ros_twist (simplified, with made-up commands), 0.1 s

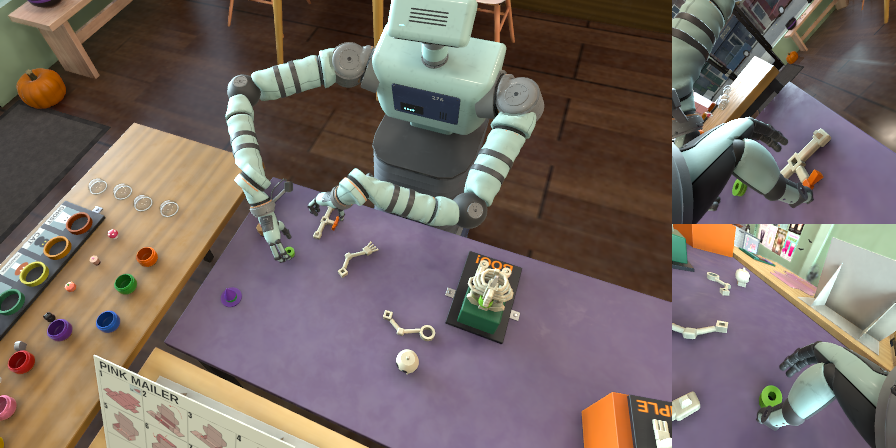R 607 -221 40, -13 31 -94, 92 39 0, 55, tips 13 6 104, 18 73 105, 3 73 105. L 468 -161 38, 0 0 -100, -3 100 0, 61, tips 13 -2 105, 18 -76 106, 3 -76 105. Base. Camera 1125 230 1098, -49 -28 -82, -40 91 -7

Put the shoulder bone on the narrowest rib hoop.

right_twist: {linear: {x: 0.000, y: 0.000, z: 0.000}, angular: {x: 0.00, y: 0.00, z: 0.00}}
right_gripper: {position: 0.055}
right_thumb: {thumb_x: 0.000, thumb_y: 0.000, thumb_z: 0.000}
right_index: {index_x: 0.000, index_y: 0.000, index_z: 0.000}
right_middle: {middle_x: 0.000, middle_y: 0.000, middle_z: 0.000}
left_twist: {linear: {x: 0.020, y: -0.009, z: -0.067}, angular: {x: 0.00, y: 0.00, z: 0.00}}
left_gripper: {position: 0.055}
left_thumb: {thumb_x: 0.000, thumb_y: -0.042, thumb_z: 0.000}
left_index: {index_x: 0.000, index_y: 0.032, index_z: 0.000}
left_middle: {middle_x: 0.000, middle_y: 0.052, middle_z: 0.000}
cmd_vel: {linear: {x: 0.000, y: 0.000}, angular: {z: 0.00}}
